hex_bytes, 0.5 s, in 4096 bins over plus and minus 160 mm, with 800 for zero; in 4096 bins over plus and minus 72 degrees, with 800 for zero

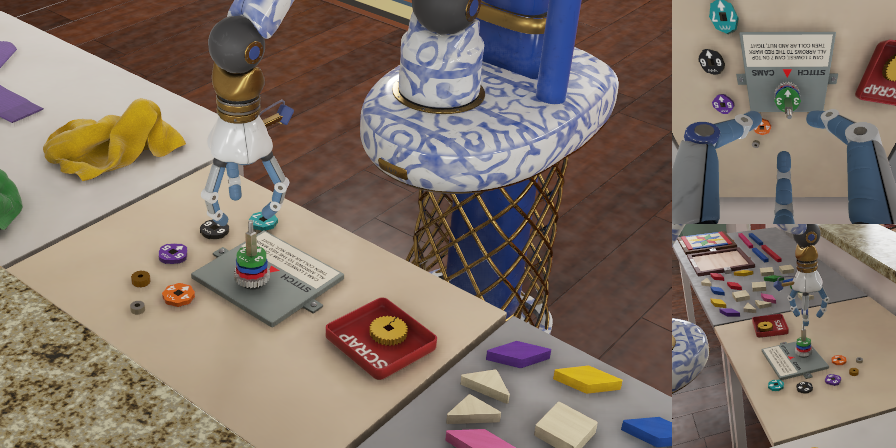R -123 826 1252, -1 100 -1, 31 -1 -95, 59, tips 0 -37 146, 33 19 146, -33 19 147. Base. Camera 980, 1 56 83, 100 -2 0

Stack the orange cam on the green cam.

40E7ADAB87FE7FD7F2950800800800800800800800800800800800800
